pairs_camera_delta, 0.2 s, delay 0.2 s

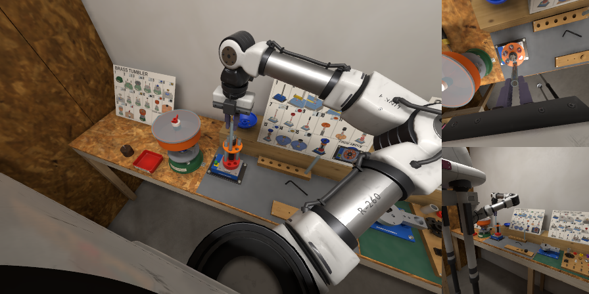R 36 -71 529, 0 64 77, 93 28 -23, 14. Base. Camera 670, 0 -64 -77

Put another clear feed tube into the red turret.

position x=+0 y=+19 z=+23 grip=-5 | base forward=+0 left=+0 turn_left=+0.0
